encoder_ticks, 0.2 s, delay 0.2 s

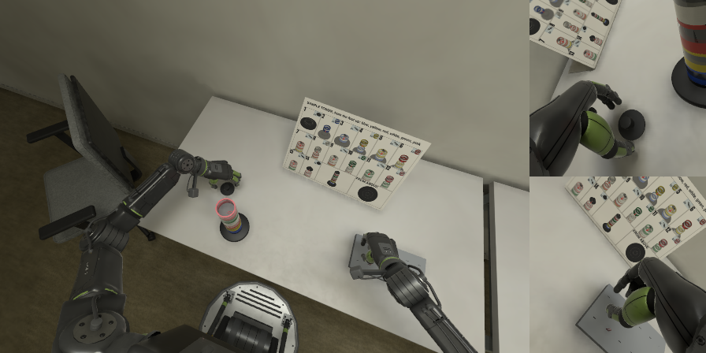R joints 48 70 -67 122 43 -54 48, 442 -260 106, 2 1 -100, 97 23 2, 11, tips 15 29 124, 16 65 125, 6 43 74, -10 40 66, -21 39 60. L joints 35 45 -35 83 78 -65 -44, 516 261 45, 0 0 -100, -54 84 0, 65, tips 15 -7 124, 24 -87 125, 6 -86 125, -10 -40 66, -21 -39 59. Torso joints 460. Base. Camera 224 -10 877, 41 15 -90, 35 -94 0
2596,2848,1289,3438,2532,1435,2591,11,15,29,124,16,65,125,6,43,74,-10,40,66,-21,39,60,2442,2557,1652,2990,2932,1309,1551,65,15,-7,124,24,-87,125,6,-86,125,-10,-40,66,-21,-39,59,460,0,0,2048

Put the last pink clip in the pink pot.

2487,2883,1281,3400,2397,1468,2765,10,15,29,124,15,65,125,6,43,74,-10,40,66,-21,39,60,2443,2556,1651,2988,2932,1308,1550,65,15,-6,124,24,-87,125,6,-86,125,-10,-40,65,-21,-39,60,459,0,0,2048
